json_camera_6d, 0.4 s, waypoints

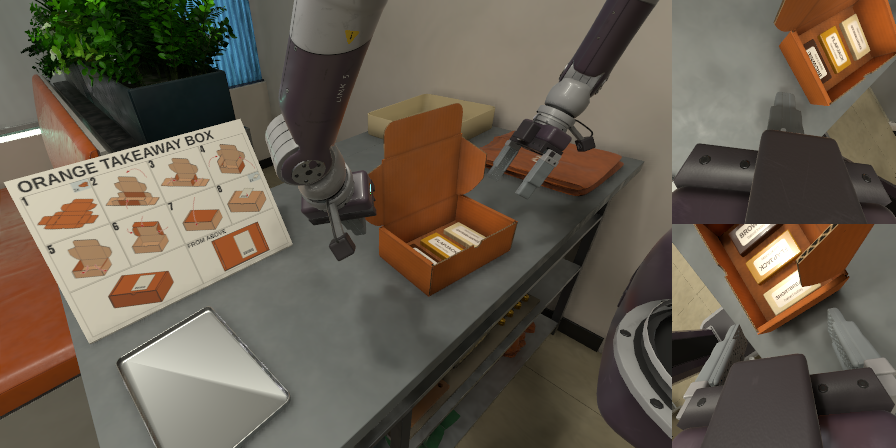R 354 -86 735, -46 83 32, -16 -44 88, 93. L 37 1 585, 34 37 86, 94 -15 -31, 0. Base. Camera 498, -7 -83 -56
{"right": {"position": [0.354, -0.086, 0.735], "rotation": [-0.874, -0.352, -0.337, -0.165, -0.438, 0.884], "gripper": 0.093}, "left": {"position": [0.037, 0.001, 0.585], "rotation": [-0.012, -0.916, 0.401, 0.940, -0.147, -0.308], "gripper": 0.000}, "base": [0.000, 0.000, 0.000]}

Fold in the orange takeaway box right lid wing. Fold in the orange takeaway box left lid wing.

{"right": {"position": [0.337, -0.072, 0.762], "rotation": [-0.769, -0.110, -0.630, -0.533, -0.435, 0.726], "gripper": 0.094}, "left": {"position": [0.007, -0.039, 0.610], "rotation": [-0.423, -0.817, 0.393, 0.879, -0.474, -0.040], "gripper": 0.000}, "base": [0.000, 0.000, 0.000]}
